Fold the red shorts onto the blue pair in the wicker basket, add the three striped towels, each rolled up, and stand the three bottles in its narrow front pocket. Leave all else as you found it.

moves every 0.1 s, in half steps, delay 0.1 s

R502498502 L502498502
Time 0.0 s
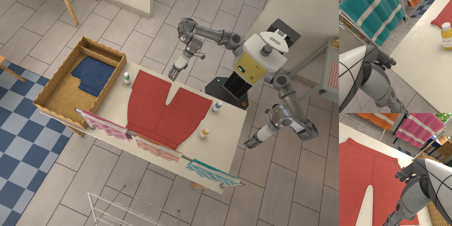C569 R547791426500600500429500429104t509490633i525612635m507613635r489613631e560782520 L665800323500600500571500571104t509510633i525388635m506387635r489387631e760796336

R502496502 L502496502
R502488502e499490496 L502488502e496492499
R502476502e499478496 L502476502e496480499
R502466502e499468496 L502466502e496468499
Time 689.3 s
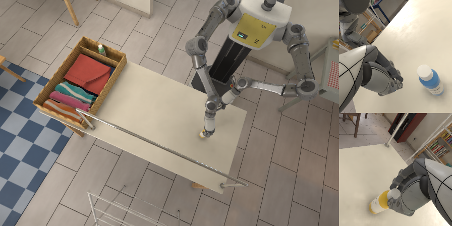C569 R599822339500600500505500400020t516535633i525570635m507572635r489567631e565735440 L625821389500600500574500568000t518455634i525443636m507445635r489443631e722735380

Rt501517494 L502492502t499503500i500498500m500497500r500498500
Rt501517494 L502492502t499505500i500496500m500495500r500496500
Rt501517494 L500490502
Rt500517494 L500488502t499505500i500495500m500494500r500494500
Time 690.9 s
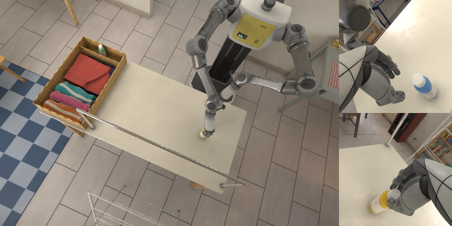C569 R599822339500600500505500400020t516535634i525570635m507572635r489567631e565734440 L622815395500600500574500568040t514478634i525421636m507421635r489421632e717730381

Rt500517494 L486500528t499506500
Rt500517494 L484502530
Rt500517495 L483504532
Rt500517495m500494499 L486506528
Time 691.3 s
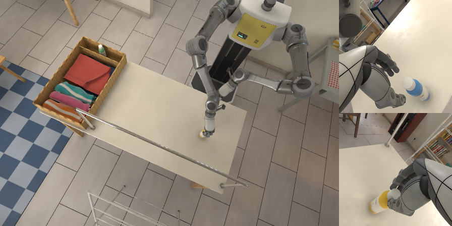C569 R599822339500600500505500400020t516535633i525570635m507572635r489567631e565734440 L618816402500600500574500568053t513484634i525415636m507414635r489414631e711732381

Rt500517495 L489508523t500498500i500502500m500502500r500502500
Rt500517494 L492508515
Rt500517494 L497510508
Rt500517494 L499514504
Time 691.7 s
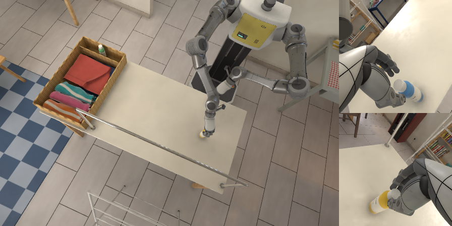C569 R599822339500600500505500400020t516535634i525570635m507572636r489567631e565734440 L616818405500600500574500568049t513482634i525417636m507416635r489416632e708735381

Rt500517494 L502518502
Rt500517495 L502516502e496512499
Rt500517495e505506495 L500512502e498506500
Rt499517495
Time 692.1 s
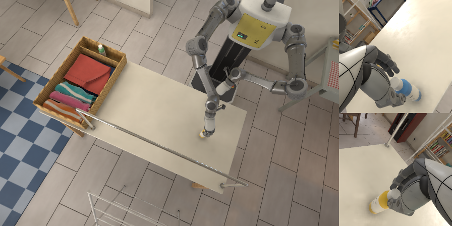C569 R599822339500600500505500400020t516535634i525570635m507572636r489567631e565735440 L616822405500600500574500568049t513482634i525417636m507416635r489416632e707738381

Rt499517494
Rt499517494 L502498500
Rt499517494
Rt499517494
Rt499517494
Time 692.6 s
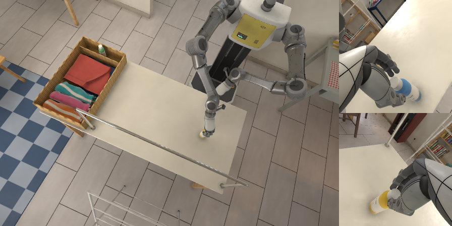C569 R599822339500600500505500400020t516535634i525570635m507572636r489567631e565734440 L616822405500600500574500568049t513482634i525417636m507416635r489416632e708738381

Rt499517495 Lt501497500i500504500m500503500r500504500
Rt499517495 Lt501495500i500505500m500505500r500505500
Rt499517495m500494498
Rt499517494 Lt500496500i500502500m500501500
Rt499517494 Lt500499500m500501500
Rt499517494
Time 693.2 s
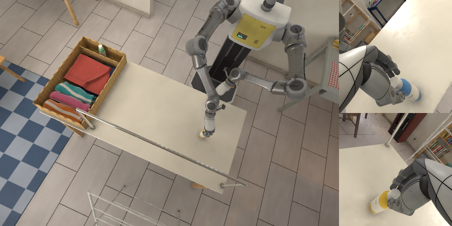C569 R599822339500600500505500400020t516535634i525570635m507572636r489567631e565734440 L616822405500600500574500568039t514477634i525422636m507421635r489421632e708738381

Rt499517494 Lt500498500i500504500m500503500r500504500
Rt499517494 Lt500499500i500502500m500502500r500505500
Rt499517495 Lt500495499i500503499
Rt499517495 Lt500499500i500502500m500501500r500501500
Rt499517495 Lt500499500i500501500
Rt499517494i499489497 Lt500496499i500503500m500501500
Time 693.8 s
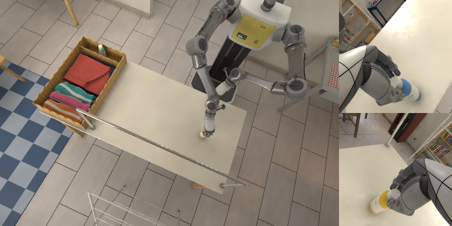C569 R599822339500600500505500400020t516535634i525570635m507572635r489567631e565734440 L616822405500600500574500568032t515473634i525426635m507424635r489425632e708738381

Rt499517494 Lt500499500i500501500
Rt499517494 Lt500498500
Rt499517494 Lt500495500i500502500m500502500r500505500
Rt499517495 Lt500499500m500503500r500504500
Rt499517495 Lt500498500i500503500m500505500r500504500
Rt499517495 Lt500502500i500499500m500502500
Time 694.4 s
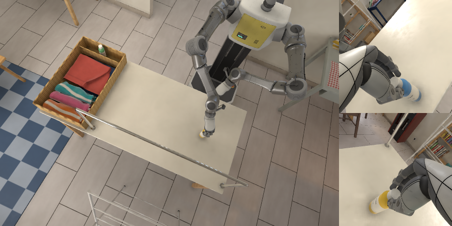C569 R599822339500600500505500400020t516534634i525570635m507572635r489567631e565734440 L616822405500600500574500568026t515470634i525429635m507427635r489429632e708738381

Rt499517494 Lt500496500i500502500
Rt499517494 Lt501491498i500504499m500501499r500503500
Rt499517494 Lt501487497i499507498m500502499
Rt499517494 Lt500490497
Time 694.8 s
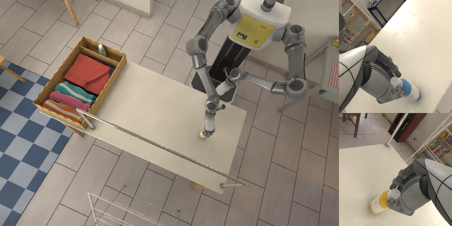C569 R599822339500600500504500400020t516535634i525570635m507572635r489567631e565734440 L616822405500600500574500568021t516467634i525431635m507427635r489432632e708738381

Rt499517494 Lt500491498i499505499m500506499r500502500
Rt499517495 Lt500491498
Rt499517495 Lt500495499i500503500m500504499
Rt499517495 Lt500494498
Rt499517494 Lt500494498
Rt499517494 Lt500492498i500504499m500505498r500501500
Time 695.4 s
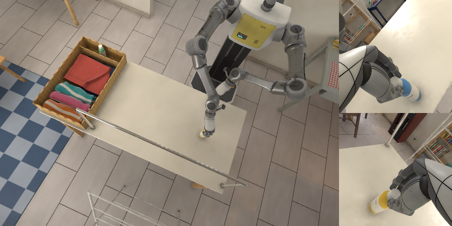C569 R599822339500600500504500400020t516534634i525570635m507572635r489567631e565734440 L616822405500600500574500568020t516467634i525433635m507428635r489434632e708738381

Rt499517494 Lt500492499
R502496502t499517494 L500496502t500492498
R502488502t499517495 L502488502t500491498
R499478504t499517494 L502478502t500490498i499504499m499505499r500501500
R499468506t499517494 L502470500t500490498
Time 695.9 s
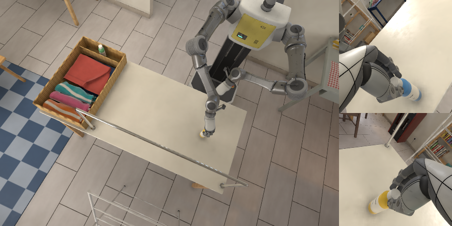C569 R599820339500600500505500400020t516534634i525570635m507572636r489567631e565733440 L616820404500600500574500568020t516466634i525433635m507428635r489435632e708736381

R499462508t499517494 L504464501t500490497m500506498
R499462508t499517494 L506462501t500489497i499505499
R496462512500502500500t499517494e498472502 L508462497500498500500t500489496i499506498e512466500
R494462515500506500500t499516494 L511462493500496500500t500489497m500507498e510466501
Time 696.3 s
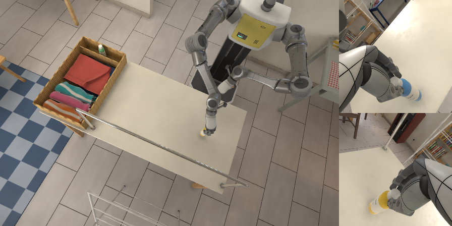C569 R599812340500600500504500400020t516535634i525570635m507572636r489567631e563727441 L618812404500600500573500568019t516466634i525433635m507428636r489436632e710730381

R487460522500506500500t499516494 L520462487498494500500t500489497e522466499
R481462534500506500500t499516495 L529460478500494500500t500489497
R476458541500508500500t499516495 L536458473500494500500t500488497
R473458549502510500500t499516495 L543458468500492500500t500488497
